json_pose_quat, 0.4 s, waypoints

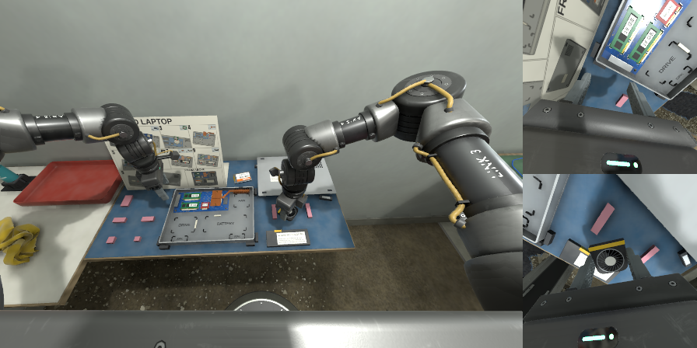R 435 -94 74, -1 -1 -100, 80 -60 0, 55. L 516 360 87, 0 0 -100, -95 -31 0, 66. Base. Head 0 50. Camera 127 0 643, 64 0 -77, 0 -100 0
{"right": {"position": [0.435, -0.094, 0.074], "rotation": [0.001, 0.895, 0.446, -0.004], "gripper": 0.055}, "left": {"position": [0.516, 0.360, 0.087], "rotation": [0.001, 0.810, -0.587, 0.001], "gripper": 0.066}, "base": [0.000, 0.000, 0.000], "head": [0.002, 0.877]}

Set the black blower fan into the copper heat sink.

{"right": {"position": [0.485, 0.016, 0.075], "rotation": [-0.001, 0.983, 0.182, 0.001], "gripper": 0.042}, "head": [0.002, 0.876]}
